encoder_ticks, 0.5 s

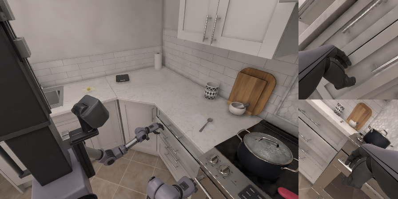R joints 26 7 137 11 -109 3, 499 -270 242, 29 3 -96, 95 10 29, 35, tips 15 22 124, 23 72 125, 5 72 125, -13 72 122, -33 72 109. L joints 29 3 76 18 -25 -15, 747 274 77, 68 -7 -73, -73 7 -68, 35, tips 15 -22 124, 23 -72 125, 5 -72 126, -13 -72 121, -34 -73 109. Torso joints 284. Base. Camera 149 -504 1052, 44 72 -53, 84 -54 -3
2347,2122,3608,2175,808,2087,35,15,22,124,23,72,125,5,72,125,-13,72,122,-33,72,109,2374,2085,2913,2250,1758,1882,35,15,-22,124,23,-72,125,5,-72,126,-13,-72,121,-34,-73,109,284,0,0,2048

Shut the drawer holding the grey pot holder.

2349,2122,3606,2175,809,2086,35,15,22,124,23,72,125,5,72,125,-13,72,122,-33,72,109,2404,2082,2866,2259,1774,1868,35,15,-21,124,23,-71,125,5,-73,126,-13,-72,121,-33,-73,109,284,0,0,2048
